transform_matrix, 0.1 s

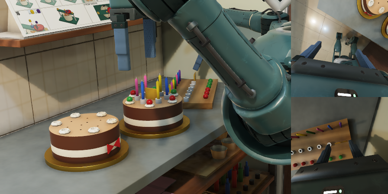R 452 -704 87, 40 7 -91, 17 -98 0, 57. L 307 173 287, 0 0 -100, 0 -100 0, 110. Base. Camera -16 891 427, 39 -88 -27, -92 -38 -6
right matrix: 0.901 0.173 0.399 0.452 0.157 -0.985 0.072 -0.704 0.405 -0.003 -0.914 0.087; gripper: 0.057
left matrix: 1.000 -0.001 0.001 0.307 -0.001 -1.000 0.000 0.173 0.001 0.000 -1.000 0.287; gripper: 0.110
base: 0.000 0.000 0.000

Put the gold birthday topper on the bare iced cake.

right matrix: 0.900 0.170 0.402 0.455 0.157 -0.985 0.067 -0.708 0.408 0.003 -0.913 0.086
left matrix: 1.000 -0.001 0.000 0.307 -0.001 -1.000 0.000 0.173 0.000 0.000 -1.000 0.287
